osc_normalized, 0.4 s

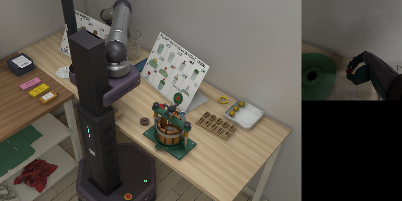R 533 460 51, -6 -6 -100, 94 -35 -4, 13, tips 15 31 124, 24 59 126, 7 60 126, -10 42 57, -21 41 51. Base. Camera -848 -1060 1391, 54 49 -68, 68 -73 1

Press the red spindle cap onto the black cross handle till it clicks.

[0.000, 0.000, 0.000, 0.000, 0.000, 0.000, 1.00, 0.000, 0.000, 0.000, 0.000, 0.000, 0.000, 0.000, 0.000, 0.000, 0.000, 0.006, -0.006, -0.003, 0.006, -0.005, 0.000, 0.000, 0.000]
